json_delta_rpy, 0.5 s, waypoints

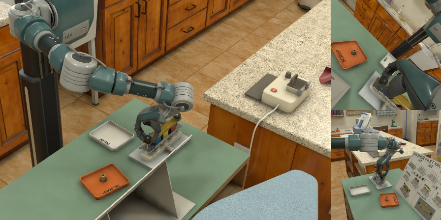R 537 -96 959, -1 1 -100, -99 -16 0, 22, tips 15 27 125, 24 65 125, 7 63 126, -10 40 66, -21 39 59. Base. Camera 1312 -1154 2045, -45 67 -59, 81 59 5

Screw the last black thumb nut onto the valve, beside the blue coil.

{"arm": {"position": {"x": 0.4, "y": -1.2, "z": -0.4}, "rotation": {"roll": -0.8, "pitch": 0.1, "yaw": -1.1}, "grip": 0.05, "thumb": {"thumb_x": 1.1, "thumb_y": 13.3, "thumb_z": -3.0}, "index": {"index_x": -0.9, "index_y": -5.1, "index_z": -1.1}, "middle": {"middle_x": -1.1, "middle_y": -6.8, "middle_z": -1.8}, "ring": {"ring_x": 0.0, "ring_y": 0.0, "ring_z": -3.0}, "little": {"little_x": 0.0, "little_y": 0.0, "little_z": -2.0}}, "base": {"forward": 0.0, "left": 0.1, "turn_left": 0.0}}
